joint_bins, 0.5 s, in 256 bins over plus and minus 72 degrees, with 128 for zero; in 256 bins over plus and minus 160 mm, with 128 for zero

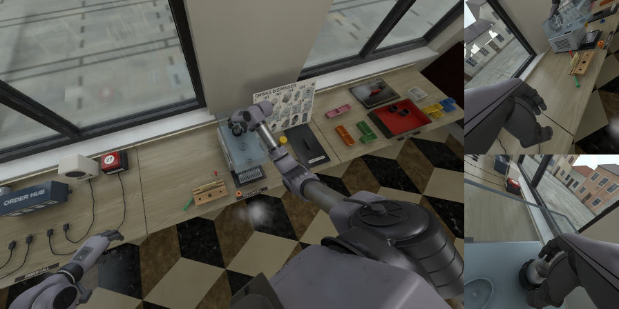R joints 20 15 84 33 -73 -32, 576 -326 208, -1 -2 -100, 87 50 -1, 66, tips 15 6 125, 24 88 125, 5 87 125, -11 40 66, -27 38 59. L joints -19 59 118 70 -53 -28, 389 389 248, 0 0 -100, -71 71 0, 31, tips 15 -24 124, 22 -69 126, 5 -69 125, -13 -70 122, -33 -70 110. Torso joints 613. Base. Camera 208 -33 942, 32 -22 -92, -57 -82 0

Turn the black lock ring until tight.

163 128 72 149 93 33 177 128 128 128 128 128 128 128 128 128 128 128 128 128 128 128 128 128 128 128 128 128 80 128 128 128 128 128 128 128 128 128 128 128 128 128 128 128 128 128 128 128
